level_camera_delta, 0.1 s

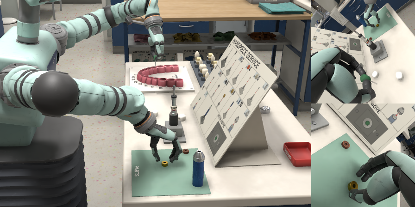R 24 617 1023, 1 100 1, 100 -1 6, 25, tips 13 21 104, 20 58 105, 5 58 105. L 2 457 1411, 0 100 0, -40 0 92, 4, tips 15 -27 90, 16 -48 92, 5 -38 54. Base. Camera 642, 0 40 91, 100 0 0

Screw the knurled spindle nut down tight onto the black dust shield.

R500507500499500501501t500500500i500499500m500499500 L500500500500500500496t500497499i500504498m500500500 B500500500
